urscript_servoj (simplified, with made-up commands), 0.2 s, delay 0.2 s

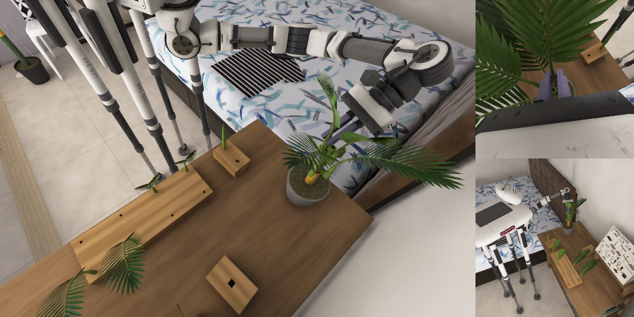R joints -34 88 67 72 -126 -107 74, 756 -117 338, -43 -54 -72, -80 59 4, 11. Torso joints 677. Base. Camera 719 -505 754, -25 46 -85, 86 50 2
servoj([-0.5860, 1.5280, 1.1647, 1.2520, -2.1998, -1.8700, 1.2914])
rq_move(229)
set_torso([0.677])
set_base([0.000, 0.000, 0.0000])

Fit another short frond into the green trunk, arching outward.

servoj([-0.5915, 1.5083, 1.1703, 1.2663, -2.1840, -1.8611, 1.2958])
rq_move(255)
set_base([0.000, 0.000, -0.0004])
